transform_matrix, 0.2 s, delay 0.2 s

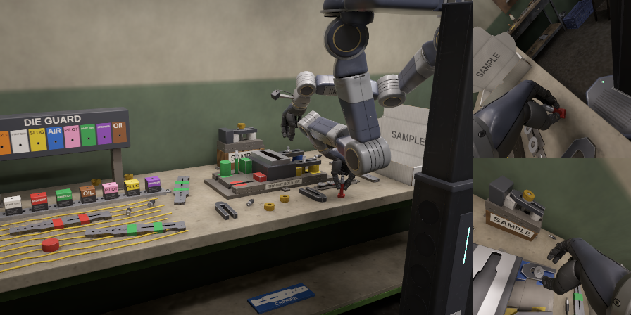R 562 35 154, 0 0 -100, 97 -26 0, 36, tips 15 21 124, 24 72 125, 7 73 125, -10 40 66, -21 39 59. L 273 13 41, -1 0 -100, 29 96 0, 4, tips 15 -36 125, 24 -55 126, 6 -55 126, -10 -40 65, -22 -39 59. Base. Camera -776 953 518, 85 -44 -27, -46 -89 1
right matrix: 0.262 0.965 -0.001 0.562 0.965 -0.262 -0.003 0.035 -0.003 0.000 -1.000 0.154; gripper: 0.036; thumb: 0.015 0.021 0.124; index: 0.024 0.072 0.125; middle: 0.007 0.073 0.125; ring: -0.010 0.040 0.066; little: -0.021 0.039 0.059
left matrix: -0.957 0.290 -0.005 0.273 0.290 0.957 0.002 0.013 0.006 0.000 -1.000 0.041; gripper: 0.004; thumb: 0.015 -0.036 0.125; index: 0.024 -0.055 0.126; middle: 0.006 -0.055 0.126; ring: -0.010 -0.040 0.065; little: -0.022 -0.039 0.059
base: 0.000 0.000 0.000

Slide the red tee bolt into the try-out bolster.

right matrix: 0.262 0.965 -0.001 0.562 0.965 -0.262 -0.004 0.035 -0.004 0.000 -1.000 0.154; gripper: 0.037
left matrix: -0.957 0.290 -0.005 0.274 0.290 0.957 0.002 0.016 0.006 0.000 -1.000 0.071; gripper: 0.000; thumb: 0.016 -0.045 0.122; index: 0.023 -0.050 0.124; middle: 0.006 -0.050 0.124; ring: -0.010 -0.040 0.060; little: -0.021 -0.040 0.056
